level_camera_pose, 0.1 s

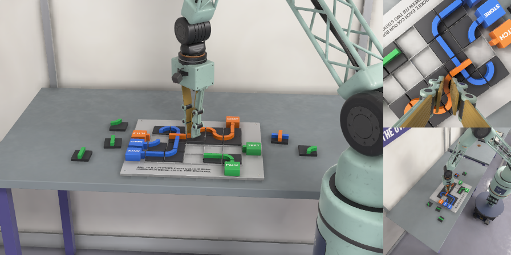R 3 876 1719, 0 100 -1, -66 1 75, 16. Base. Camera 926, 0 45 89, 100 0 0
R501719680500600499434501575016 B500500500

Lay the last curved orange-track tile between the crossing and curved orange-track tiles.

R501720680500600500434500575000
